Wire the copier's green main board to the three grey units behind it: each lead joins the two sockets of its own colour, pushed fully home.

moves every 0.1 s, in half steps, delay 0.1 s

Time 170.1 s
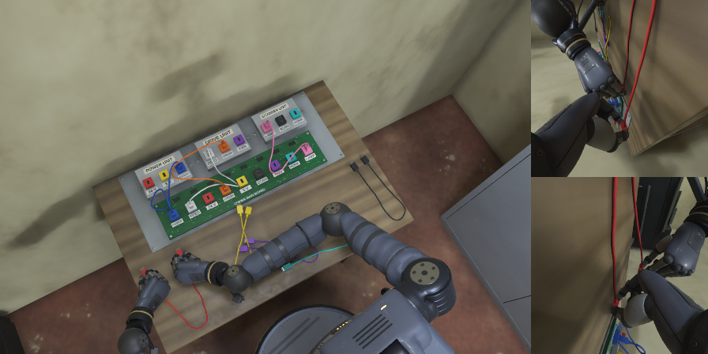C569 R447869328459556572413500451002t515535624i516561625m507544568r490541559l479540554e555835348 L426860312452556567419500442004t516467624i516442625m507455563r490457556l478458551e445824191

R500492500 L500492500
R501482498t505533484m500500497l500500498 L500484500
R505468498m500500497r499501498l500501498 L505472498
R509452495 L511460494
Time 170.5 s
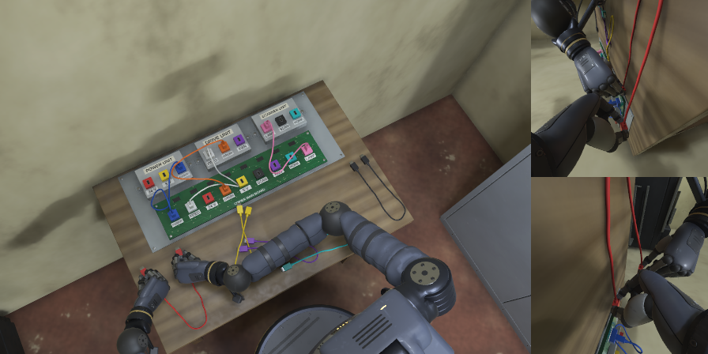C569 R448867328459556572413500451002t515535624i516561625m507544564r491541557l479541552e555835348 L426858312452556567419500442004t516467624i516442625m507455563r490457556l478458551e445823191

R516436489 L520450489
R522428486 L528446486
R525422483e492470518 L535444485
R528420482e488466517 L536444483
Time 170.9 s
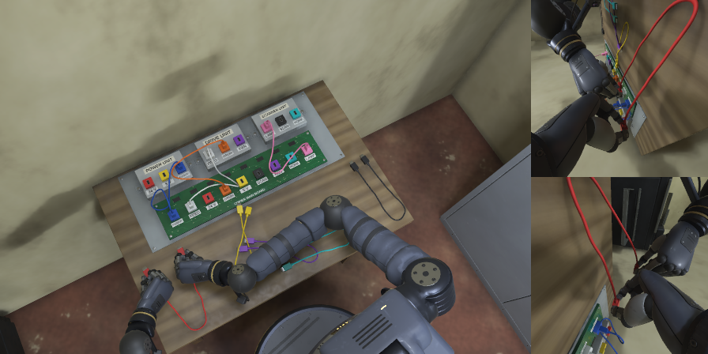C569 R451852325459556572413500450002t515535624i516560625m507544563r490542556l478542551e555831351 L431847310452556567419500441004t516467624i516442625m507455563r490457556l478458551e444817187

R526426481e488470512 L534450482
R523436484 L531456485
R516454488 L522468490
R510470493 L514480493
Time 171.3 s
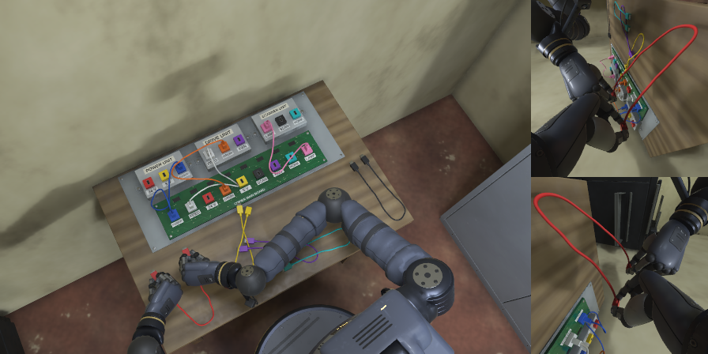C569 R457837321459556572413500450002t515535624i516560625m507544563r490542556l478542551e553824354 L438836306451556567419500442004t516467624i516442625m507455563r490457556l478458551e443809183

R505486498 L507492499
L502498501
R500500500
hold
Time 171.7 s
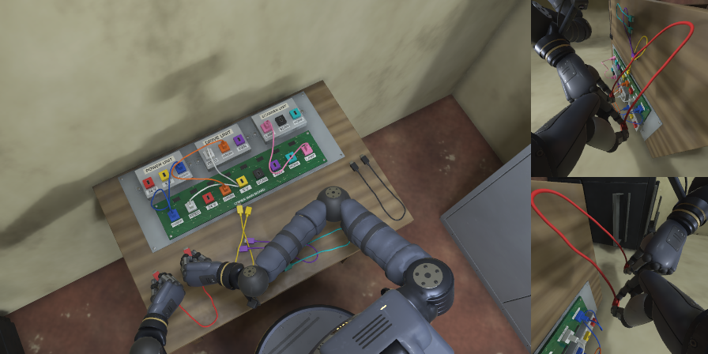C569 R458834321459556572413500450002t515535624i516560625m507544563r490542556l478542551e552823355 L439834306452556567419500442004t516467624i516442625m507455563r490457556l478458551e443808182

hold
hold
hold
hold
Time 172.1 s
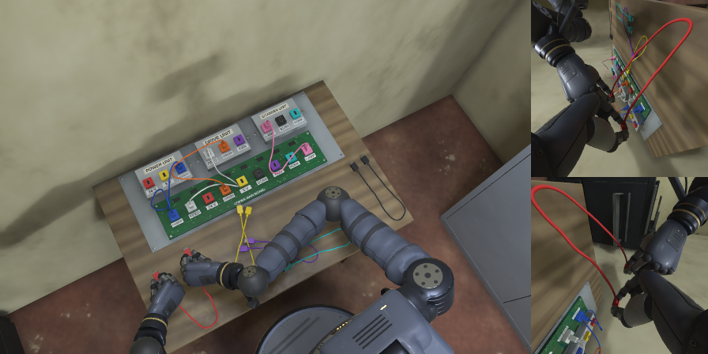C569 R458834321459556572413500451002t515535624i516560625m507544563r490542556l478542551e552823355 L439834306452556567419500442004t516467624i516442625m507455563r490457556l478458551e443808182

hold
B500500499
B500500489
B500500471
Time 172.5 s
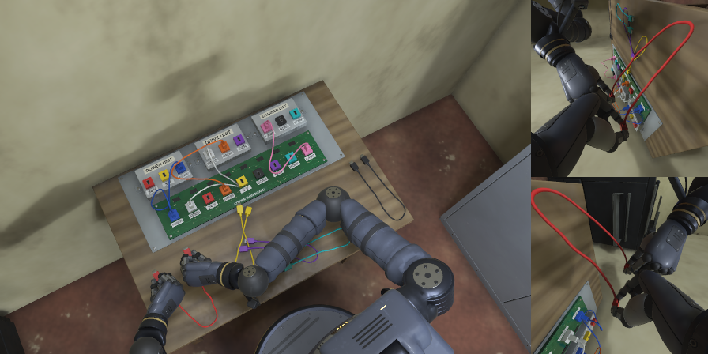C569 R458834321459556572413500451002t515535624i516560625m507544563r490542556l478542551e552823355 L439834306452556567419500442004t516467624i516442625m507455563r490457556l478458551e443808182

R503500503 L503500503 B500500454
B500500446
B500500447
B500500456
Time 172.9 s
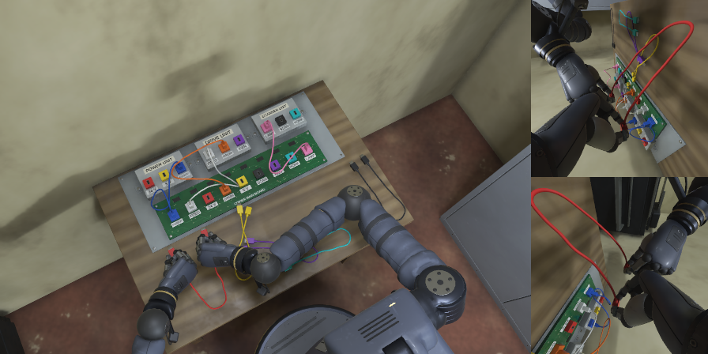C569 R470834336470556577407500464002t515535624i516560625m507544563r490542556l478542551e565823356 L449835324462556573411500454004t516467624i516442625m507455563r490457556l478458551e436808198

B500500473
hold
R497500497 L497498497
hold
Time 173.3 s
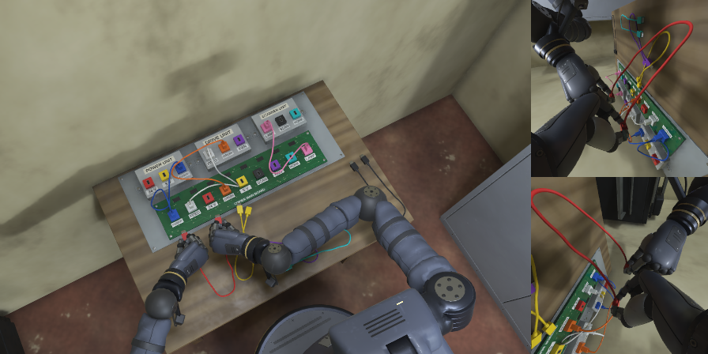C569 R476834342475556579405500470002t515535624i516560625m507544563r490542556l478542551e576823355 L455834332467556576408500460004t516467624i516442625m507455563r490457556l478458551e432808210

L501500498
hold
hold
hold
